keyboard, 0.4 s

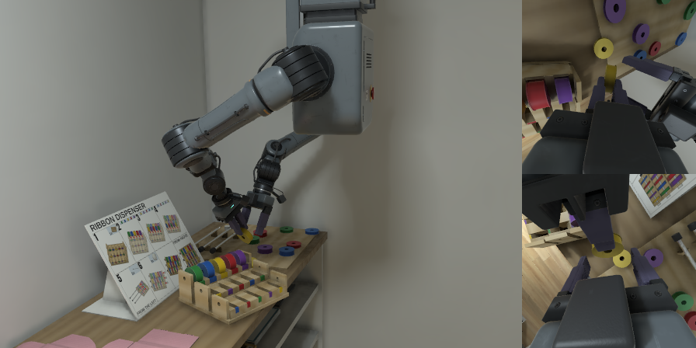R -49 529 1687, -32 90 -30, -68 0 73, 76. L -81 518 1657, 37 86 35, 62 -51 60, 18. Base. Camera 677, -1 20 98, 100 3 0

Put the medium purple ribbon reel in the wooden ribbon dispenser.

R> d21 f13 w61 i7 e4 l9 L> a26 r15 s54 k5 q1 j5 x18
